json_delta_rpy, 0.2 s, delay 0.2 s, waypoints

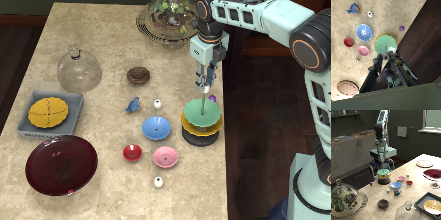R 394 -240 247, 0 0 -100, -59 -81 0, 26. Base. Camera 304 624 1143, 16 -62 -77, -97 -24 0

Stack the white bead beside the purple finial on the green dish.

{"arm": {"position": {"x": 0.0, "y": 0.0, "z": -4.0}, "rotation": {"roll": -0.1, "pitch": 0.0, "yaw": -0.1}, "grip": 0.14}, "base": {"forward": -0.3, "left": -0.2, "turn_left": 0.0}}
